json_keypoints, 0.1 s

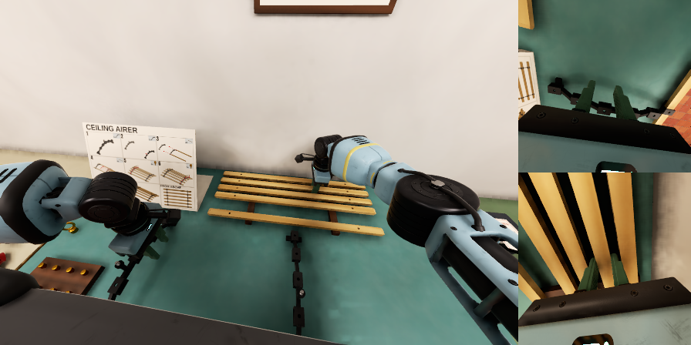R 660 -146 28, 0 1 -100, 100 1 0, 23. L 326 300 107, -1 -1 -100, -100 -2 1, 34. Base. Head 8 44. Camera 172 11 563, 71 10 -69, 14 -99 0
{"right": {"points": [660.3, -147.3, 148.4, 638.6, -146.5, 28.4, 681.7, -146.2, 28.4]}, "left": {"points": [326.6, 301.2, 226.7, 298.6, 299.2, 107.0, 352.7, 300.1, 106.5]}, "base": [0.0, 0.0, 0.000], "head": [0.139, 0.767]}

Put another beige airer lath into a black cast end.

{"right": {"points": [660.4, -147.3, 153.4, 650.1, -146.4, 33.4, 670.2, -146.3, 33.4]}, "left": {"points": [326.6, 301.2, 226.7, 290.6, 299.1, 107.0, 360.7, 300.2, 106.4]}, "head": [0.142, 0.765]}
